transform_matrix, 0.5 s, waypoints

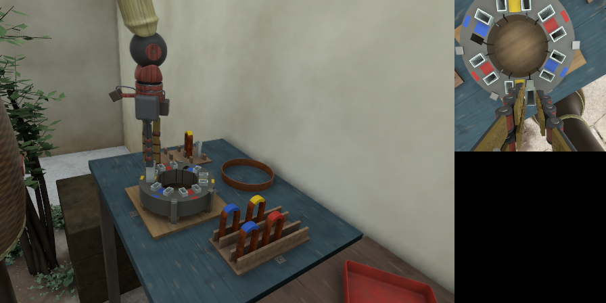R 480 -34 155, 0 0 -100, -50 -87 0, 15. Base. Camera 245 -685 509, 55 72 -42, 82 -56 10
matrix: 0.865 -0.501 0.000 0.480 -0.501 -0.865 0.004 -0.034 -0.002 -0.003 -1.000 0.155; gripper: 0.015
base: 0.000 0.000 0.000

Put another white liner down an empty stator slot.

matrix: 0.865 -0.501 0.001 0.479 -0.501 -0.865 0.004 -0.034 -0.001 -0.004 -1.000 0.147; gripper: 0.010
